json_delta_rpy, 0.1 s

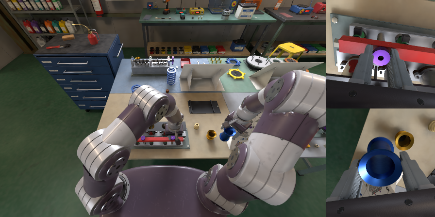R 329 -353 1005, 0 1 -100, 81 58 0, 61. L 353 -62 886, 1 0 -100, 2 100 0, 26. Base. Head 0 52. Camera 19 -3 1606, 61 0 -79, 0 -100 0

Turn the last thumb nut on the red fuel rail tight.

{"right": {"grip": 0.54}, "left": {"position": {"x": -0.1, "y": -0.4, "z": 0.0}, "rotation": {"roll": -0.1, "pitch": -0.3, "yaw": -12.1}, "grip": 0.00}}
